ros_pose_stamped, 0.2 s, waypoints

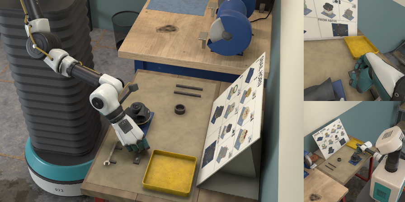R 528 -553 9, 27 24 -93, 67 -74 0, 5, tips 18 33 106, 18 61 108, 6 44 75, -10 40 66, -22 39 60. Base. Camera 726 -1465 1010, -14 75 -65, 98 18 0
pose: {position: {x: 0.5277, y: -0.5532, z: 0.0088}, orientation: {x: -0.918, y: -0.353, z: -0.170, w: 0.066}}
gripper: {position: 0.0050}
thumb: {thumb_x: 0.0176, thumb_y: 0.0326, thumb_z: 0.1065}
index: {index_x: 0.0182, index_y: 0.0613, index_z: 0.1077}
middle: {middle_x: 0.0060, middle_y: 0.0438, middle_z: 0.0746}
ring: {ring_x: -0.0097, ring_y: 0.0403, ring_z: 0.0662}
little: {little_x: -0.0216, little_y: 0.0388, little_z: 0.0595}
base: {forward: 0.0000, left: 0.0000, turn_left: 0.000}

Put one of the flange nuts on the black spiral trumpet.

pose: {position: {x: 0.5281, y: -0.5536, z: 0.0046}, orientation: {x: -0.918, y: -0.353, z: -0.171, w: 0.065}}
thumb: {thumb_x: 0.0176, thumb_y: 0.0325, thumb_z: 0.1069}
index: {index_x: 0.0177, index_y: 0.0613, index_z: 0.1078}
middle: {middle_x: 0.0059, middle_y: 0.0438, middle_z: 0.0747}
ring: {ring_x: -0.0097, ring_y: 0.0403, ring_z: 0.0663}
little: {little_x: -0.0206, little_y: 0.0388, little_z: 0.0591}
base: {forward: 0.0001, left: 0.0002, turn_left: 0.000}
